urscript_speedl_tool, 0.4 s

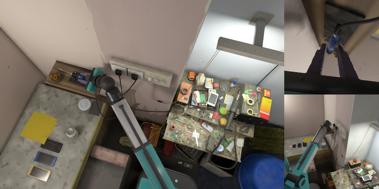R -354 1136 562, -68 59 42, -35 24 -91, 29. Camera 2075, 0 93 37, 100 0 0

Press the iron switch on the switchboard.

speedl(in_tool([-0.046, 0.015, -0.138, 0.11, 0.14, -0.08]), a=5)
rq_move(202)
